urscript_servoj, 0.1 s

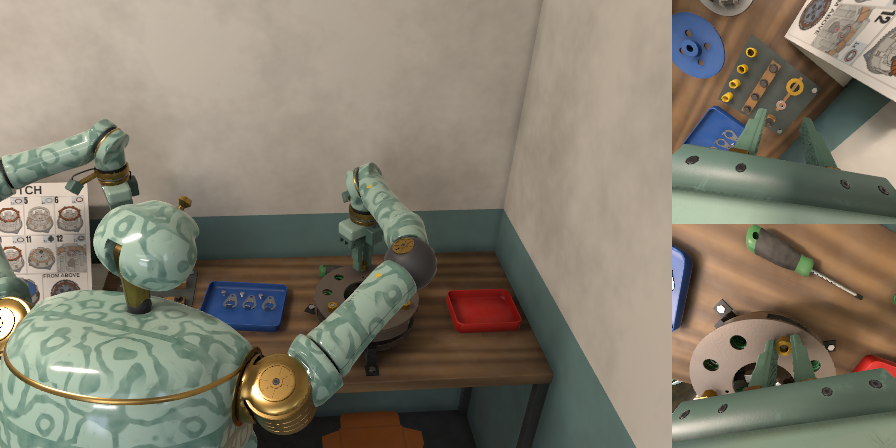R joints 130 33 -113 72 -102 106 -53, 637 -249 116, 0 0 -100, 81 -59 0, 18. L joints 142 52 -102 103 -110 125 -40, 502 268 200, 1 0 -100, 73 68 0, 44. Torso joints 170. Base. Camera -512 -495 991, 81 22 -55, 27 -96 2
servoj([2.2753, 0.5751, -1.9640, 1.2490, -1.7878, 1.8541, -0.9324]) # right
rq_move(213) # right
servoj([2.4733, 0.9121, -1.7732, 1.8057, -1.9219, 2.1858, -0.6977]) # left
rq_move(153) # left
set_torso([0.170])
set_base([0.000, 0.000, 0.0000])

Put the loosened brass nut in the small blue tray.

servoj([2.2883, 0.5714, -1.9867, 1.2506, -1.7644, 1.8392, -1.4522]) # right
rq_move(255) # right
set_base([0.000, 0.000, -0.0004])
